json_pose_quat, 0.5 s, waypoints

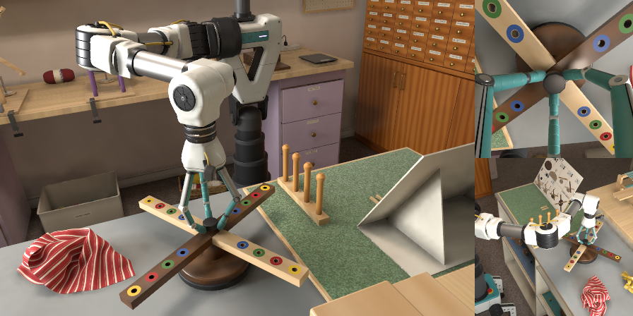R 636 -338 107, 0 0 -100, -60 -80 0, 26, tips 0 -19 198, 17 10 198, -17 10 199. Base. Camera 1261 -475 588, -85 28 -46, 34 94 -6
{"arm": {"position": [0.636, -0.338, 0.107], "rotation": [0.000, -0.948, 0.318, 0.001], "gripper": 0.026, "thumb": [0.000, -0.019, 0.198], "index": [0.017, 0.010, 0.198], "middle": [-0.017, 0.010, 0.199]}, "base": [0.000, 0.000, 0.000]}

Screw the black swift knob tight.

{"arm": {"position": [0.637, -0.339, 0.108], "rotation": [0.001, -0.986, 0.170, 0.003], "gripper": 0.031, "thumb": [0.000, -0.022, 0.198], "index": [0.020, 0.011, 0.198], "middle": [-0.019, 0.011, 0.199]}, "base": [0.000, 0.001, 0.000]}
